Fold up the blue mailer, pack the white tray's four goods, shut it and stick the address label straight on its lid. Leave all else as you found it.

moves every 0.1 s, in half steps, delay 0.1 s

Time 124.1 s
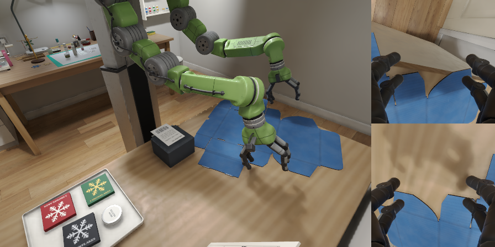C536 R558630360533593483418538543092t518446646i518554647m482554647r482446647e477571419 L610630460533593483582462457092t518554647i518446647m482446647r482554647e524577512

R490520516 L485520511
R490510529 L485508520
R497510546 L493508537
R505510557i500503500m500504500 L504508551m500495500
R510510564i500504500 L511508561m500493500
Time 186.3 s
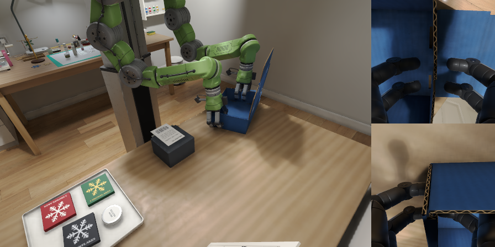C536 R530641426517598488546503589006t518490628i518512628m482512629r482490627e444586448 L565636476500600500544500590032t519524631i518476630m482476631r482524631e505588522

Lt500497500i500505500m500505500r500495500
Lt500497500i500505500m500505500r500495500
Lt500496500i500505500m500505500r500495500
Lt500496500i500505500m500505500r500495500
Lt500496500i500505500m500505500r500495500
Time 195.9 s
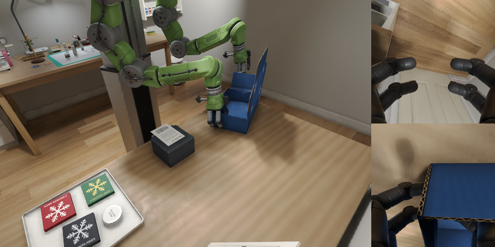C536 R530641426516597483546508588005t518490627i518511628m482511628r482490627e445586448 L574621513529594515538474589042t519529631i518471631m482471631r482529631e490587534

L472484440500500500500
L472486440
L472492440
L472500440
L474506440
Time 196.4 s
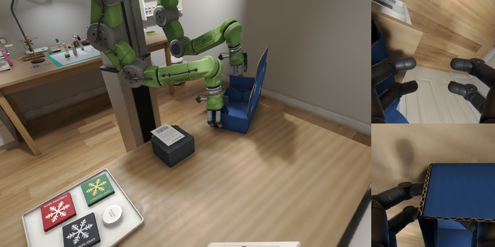C536 R530641426516597483546508588005t518490627i518511628m482511628r482490627e445586448 L566618498530594516538473589042t519529631i518471631m482471631r482529631e491586532

L473514442
L473518444500500500500
L473522448502498499500
L477522451504498498500
L482526462504500498500i500497501
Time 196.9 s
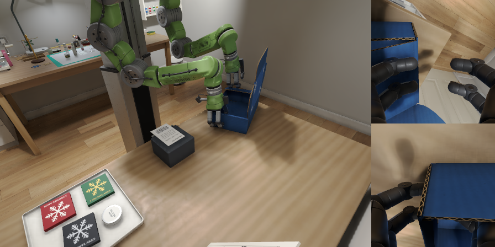C536 R530641426516597483546508588005t518490627i518511628m482511628r482490627e445586448 L559621484531594517537472589040t519529631i518473630m482471631r482529631e493586528

L487534473
L495544485496500502500i500495502
L502550495489502505500
L504554500482506509500i500495502
L504554503478506510500t500497500i500501502m500503500r500497500
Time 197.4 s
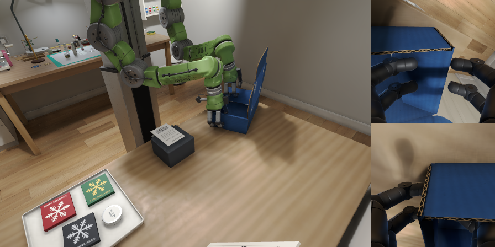C536 R530641426516597483546508589005t518490627i518511628m482511628r482490627e445586448 L556630477530594515538474589041t519529631i518472629m482471631r482529631e493588527

L505540506480504509500t500495500i500499501m500505500r500495500
L505522511484504508500t500495500m500505500r500493500
L506508513484504508500m500505500
L506504513483504506500t500495500m500501500r500493500
L506500513481504507500t500491500m500501500
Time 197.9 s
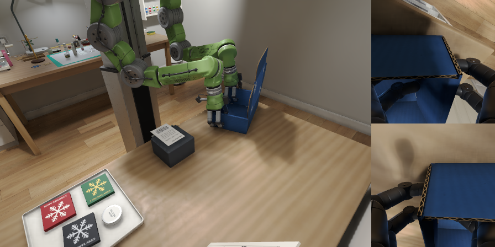C536 R531641426516597483546508588005t518490627i518511628m482511628r482490627e445586448 L556638478522597500542490590038t519524631i518470631m482474631r482524631e490591532

L506498513480506509500m500501499r500493500
L507500510480506509500t500493500
L503502507482504509500t500494500m500502499r500495500
L502500504486502507500i500499500m500502499r500495500
L501500502487502506500t500504498i500507498m500509497r500494497
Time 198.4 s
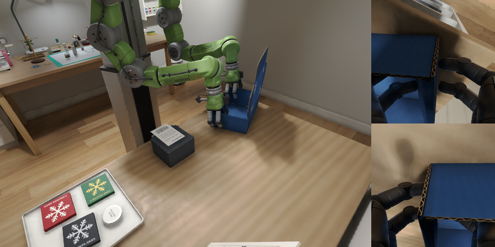C536 R531641426516597483546508589005t518490627i518511628m482511628r482490627e445586448 L557639479514597481546511588029t519513631i518468631m482472632r482515631e487591535

L502502499487504506500t500498494i500519492m500520490r500486490
L502502499487504506500t500490490i500528486m500529483r500479483
Lt500489492i500523488m500525485r500478483
Lt500491494
Li500516492m500519489r500478485
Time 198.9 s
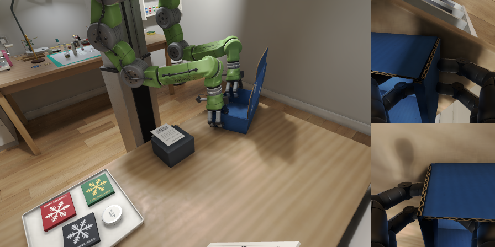C536 R531641426516597483546508588005t518490628i518511628m482511628r482490627e445586448 L557639479508595471547522585015t519511627i518480627m482481628r482511628e487591536

Lt500489496i500513495m500517493r500476486
Li500514494
L498500496505500497500i500514492r500476485
L497502495516496492500t500490494i500515490m500519489r500476483
L497502493523494489500i500516489r500476482
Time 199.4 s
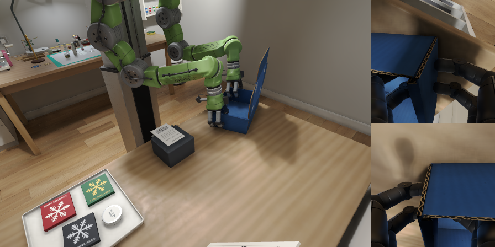C536 R531641426516597483546508589005t518490628i518511628m482511628r482490627e445586448 L558639480510596473547519586006t519507627i518485627m482486628r482508629e487591536

L497504493527494487500
L497504495522494490500
Lt499490492m500517490
L497504495504500500500
hold
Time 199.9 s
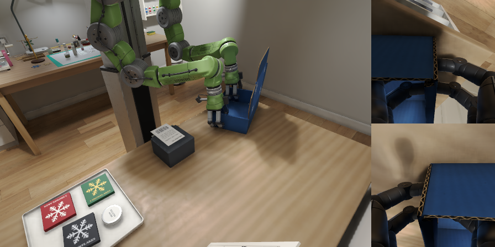C536 R531641426516597483546508589005t518490628i518511628m482511628r482490627e445586448 L558639480520598492544499590006t519508627i518487625m482487627r482508629e488591534

hold
L498504496
Rt500505498i500492496m500491496r500508497 Lt501493495i500510494m500512495r500480485
R497510499t500499500i500499500m500499500r500501500 L497506495498500501500t501495496i500506496m500508498r500484488
Ri500501500m500501500r500499500 Lt501497498i500504498m500505500r500486491
R498506501t500498500i500502500m500502500r500499500 L496508495499500503500t500498499i500502499m500503501r500488492
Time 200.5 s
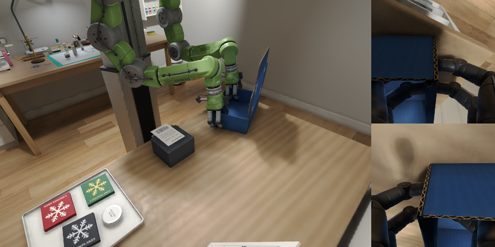C536 R531641426516597483546508589006t518489628i518511628m482511628r482489627e445586448 L558639480520598491544499590006t518508627i518487625m482487627r482508629e488591534

R500498500t500498500i500503500m500503500r500499500 Lt500499499i500501499m500501501r500490493
R500488500t500498500i500503500m500503500r500498500 Li500499500r500491495
R500470500t500492502i500507501m500507501r500493501 Lt500501500m500500501r500492495
R501442502t500491503i500507502m500506502r500492502 Lt500501501r500493496
R502420504t500493502i500505502m500505502r500491502 Lr500494497
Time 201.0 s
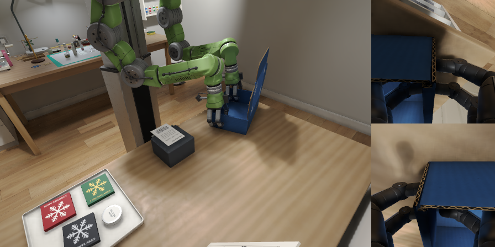C536 R530638425515597483546508589019t518482629i518517628m482517629r482483629e445585448 L558640479519598491544500590008t519508627i518485625m482484629r482506628e488591534

R505408506t500498501r500497502 Lt500501501i500498502m500504497r500495498
R521420517504494500500t500509500i500496501m500496501r500504501
R545446534512486497500t500509500i500496501r500504501 Li500498502
R549472539514484498500i500496501m500495500r500505500
R529488524t500503500i500495500m500495500r500505500
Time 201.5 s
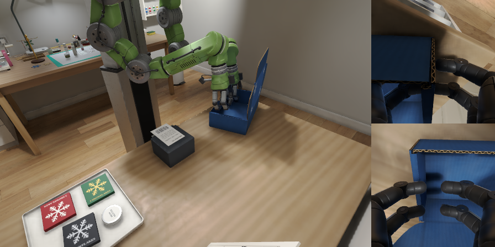C536 R537620431517598489540503592016t518486631i518517631m482516631r482481631e451581447 L557640479519598491544500590011t519509628i518483627m482484629r482506627e488591534

Ri500495500m500495500r500505500 Lr500496499
Rt500502500i500495500m500495500r500505500
Rt500503500i500495500m500495500r500505500 L498498501m500504499
R498498501t500504500i500495500m500495500r500505500
Rt500504500i500495500m500495500r500505500
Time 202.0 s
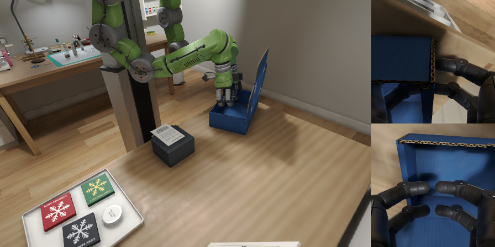C536 R539619432518598492538501592005t518489631i518510631m482509631r482488631e455580447 L557640479519598491544500590011t519509628i518482628m482484629r482506628e488591534

Rt500504500i500495500m500496500r500505500 Lm500504498
R515500513504496498500t500504500m500497500r500505500 L498500501
R546498536514486496500t500501498i500497498m500497498r500503498 L496500500
R570494555522480494500t500502497i500495497m500495497r500504497
R580494562523478493500t500502498r500504497
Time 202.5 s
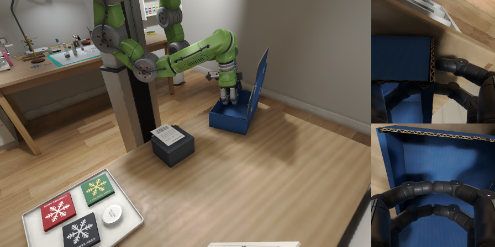C536 R543619436519598496534497594000t518493631i518506631m482506631r482493631e458580447 L557640479519598491544500590011t519509628i518482628m482484629r482505628e488591534

R582496565523476492500t500503499r500504498
R581496568523476492500
R574498576519482493500
R561502586t500502499i500497498m500496498
R548508588r500503498
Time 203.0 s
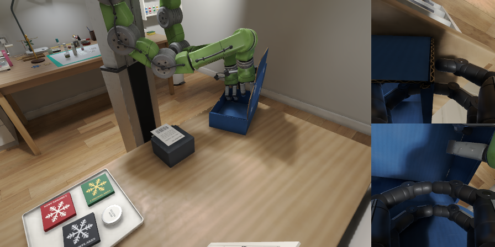C536 R565618454522596519515478596000t518493631i518505631m482505631r482493631e476576447 L557640479519598491544500590011t519509628i518482628m482484629r482505628e488591535

R538516580
R526524559m500497498
R514530533 L498502501
R505532515
R500530504t500501498 L497504499
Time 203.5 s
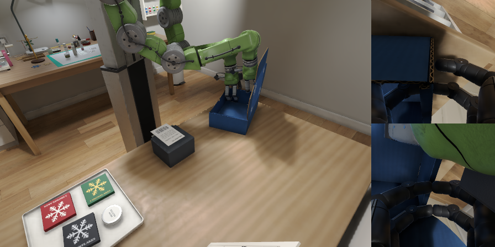C536 R574624471522595520514477596000t518493630i518506630m482505630r482493630e484574452 L557640480519598491544500590011t519509628i518482628m482484629r482505628e488591535

R496532500t500501500i500496498m500496498r500504498
R495540498t500503500i500492497m500493496r500507496
R495542498i500491497m500491495r500508495
R493540499t500503501
Rt500503502i500491500r500508496
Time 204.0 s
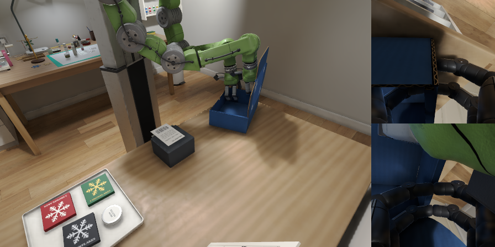C536 R575626471523595521514476596000t519495625i518507626m482505630r482493630e485575452 L557640480519598491544500590011t519509628i518482628m482484629r482506628e488591534

Ri500490500m500491495r500509496
hold
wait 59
R489496496t500503501r500508496 L499500498500500500500r500496498
R481460489t500498504i500497502m500498498r500502498 L499500498502500499500t500504501i500498501m500500499r500501500
R467444473499498498500t500488504i500510502m500510500r500491500 L499498498504498498500t500510502i500496502m500495501r500511502
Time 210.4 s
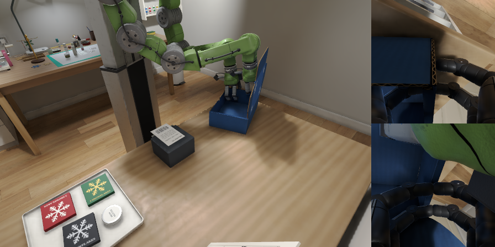C536 R575626471523595520514476596000t519495626i518506627m482504630r482493630e484575452 L557640480519598491544500590011t519509628i518482628m482484629r482506628e488591535

R445448455t500483503i500518501m500519500r500483501 L497496499t500514504i500494503m500492502r500518503
R426468438t500484502i500517501m500518501r500484501 Li500495502r500516502
R419478428 L494494501504500498500t500506501
R424488419498502501500t500497500i500505500m500505500 L496494500
R430492414498504501500 L499494498504498498500
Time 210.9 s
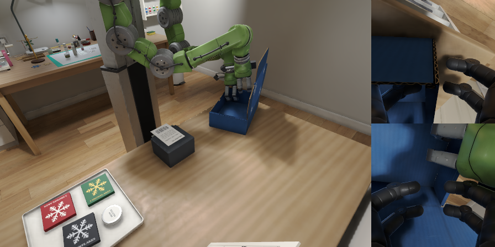C536 R563615461523595521513476596029t519477632i518521631m482521631r482478631e472578448 L557640479520598493543498590031t519523632i518477630m482477630r482522630e488591534

R441498408496508502500t500501499 L499478498t500500499
R446502404496510502500 L500458500500500500500
R449504402494512501500t500500499 L499434503496502502500
R449502402494512501500 L502420508495502504500
R449502402494512501500 L508422521501504511500
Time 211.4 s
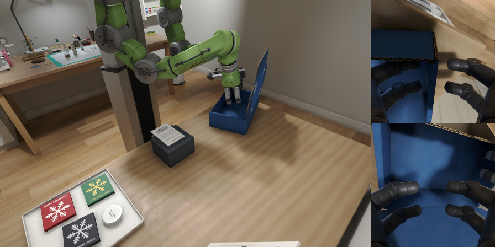C536 R547614437524595518519477596033t519476631i518524631m482524631r482476631e460580444 L557633479520598495543496590033t519525630i518476630m482476630r482524630e489590533

R448502401494512501500t500497500i500503500m500503500r500497500 L517434536507506519500
R447504401494512501500t500492501i500508501m500508501r500492501 L527448552512508525500
R444502405495512503500t500489506i500513508m500513508r500487508 L532460558513508527500
R439502409495514503500t500487513i500517516m500517516r500483516e492500493 L522476541509506518500e529448491
R437500410494514501500t500484513i500514512m500514512r500486512 L507490519
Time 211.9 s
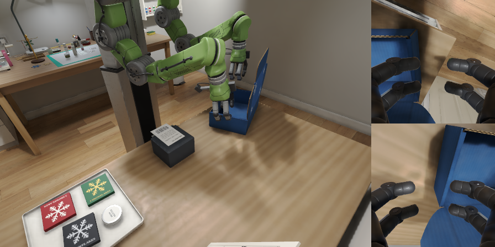C536 R532615409526596510530482594048t519468633i518532633m482532633r482468633e454580441 L561615489503600498548500588033t519524630i518476630m482476630r482524630e499581528

R435498409493514499500t500483509i500517507m500517507r500483507
R435500409494512501500
R434500412494512501500
R431500415494514501500t500497499
R424500423495514503500t500498500
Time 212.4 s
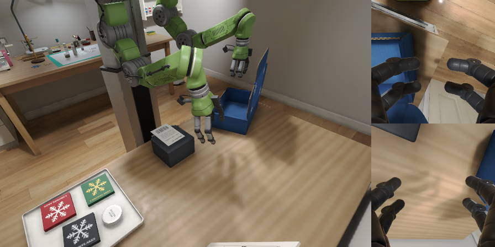C536 R518615387527596504539485591090t519447647i518554647m482553647r482447647e450580437 L562614492500600500549500587033t519524630i518476630m482476630r482524630e500577528

R416498429495514503500
R411498434494514501500
R410498436494514501500
R410498436494512501500
R409500439494512501500
